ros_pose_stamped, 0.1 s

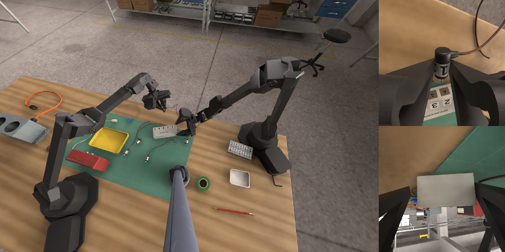R 246 -57 23, 13 81 -57, -99 17 0, 66. L 372 -15 65, -23 -21 -95, -27 -93 26, 14. Camera -97 -20 649, 47 -15 -87, -31 -95 0
right_pose: {position: {x: 0.2455, y: -0.0567, z: 0.0233}, orientation: {x: -0.572, y: 0.677, z: 0.301, w: 0.354}}
right_gripper: {position: 0.0656}
left_pose: {position: {x: 0.3723, y: -0.0153, z: 0.0652}, orientation: {x: 0.977, y: -0.148, z: -0.100, w: 0.120}}
left_gripper: {position: 0.0136}

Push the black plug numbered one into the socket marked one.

right_pose: {position: {x: 0.2434, y: -0.0576, z: 0.0271}, orientation: {x: -0.568, y: 0.674, z: 0.305, w: 0.360}}
left_pose: {position: {x: 0.3626, y: -0.0200, z: 0.0616}, orientation: {x: 0.979, y: -0.130, z: -0.099, w: 0.121}}
left_gripper: {position: 0.0036}
